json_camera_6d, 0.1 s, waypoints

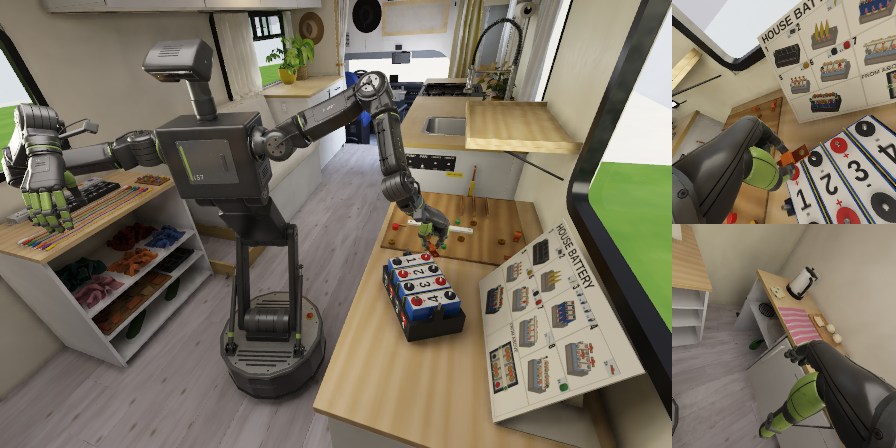R -623 -26 726, 6 83 56, 32 51 -79, 96, tips 15 -12 123, 21 106 124, 4 106 125, -13 107 122, -28 104 102. L 270 61 862, 6 83 56, -99 14 -10, 5, tips 15 -34 124, 15 -63 125, 6 -45 63, -10 -43 56, -22 -41 51. Base. Camera 726, -7 -83 -56
{"right": {"position": [-0.623, -0.026, 0.726], "rotation": [0.944, -0.226, 0.239, 0.324, 0.514, -0.794], "gripper": 0.096, "thumb": [0.015, -0.012, 0.123], "index": [0.021, 0.106, 0.124], "middle": [0.004, 0.106, 0.125], "ring": [-0.013, 0.107, 0.122], "little": [-0.028, 0.104, 0.102]}, "left": {"position": [0.270, 0.061, 0.862], "rotation": [0.160, 0.546, -0.822, -0.985, 0.141, -0.097], "gripper": 0.005, "thumb": [0.015, -0.034, 0.124], "index": [0.015, -0.063, 0.125], "middle": [0.006, -0.045, 0.063], "ring": [-0.010, -0.043, 0.056], "little": [-0.022, -0.041, 0.051]}, "base": [0.000, 0.000, 0.000]}

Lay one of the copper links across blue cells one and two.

{"right": {"position": [-0.624, -0.026, 0.726], "rotation": [0.944, -0.228, 0.238, 0.324, 0.513, -0.795], "gripper": 0.096, "thumb": [0.015, -0.012, 0.123], "index": [0.021, 0.106, 0.124], "middle": [0.004, 0.106, 0.125], "ring": [-0.013, 0.107, 0.122], "little": [-0.028, 0.104, 0.102]}, "left": {"position": [0.271, 0.074, 0.869], "rotation": [0.168, 0.543, -0.823, -0.984, 0.148, -0.103], "gripper": 0.000, "thumb": [0.016, -0.049, 0.119], "index": [0.017, -0.048, 0.120], "middle": [0.006, -0.044, 0.063], "ring": [-0.010, -0.043, 0.055], "little": [-0.021, -0.040, 0.052]}, "base": [0.001, 0.000, 0.000]}
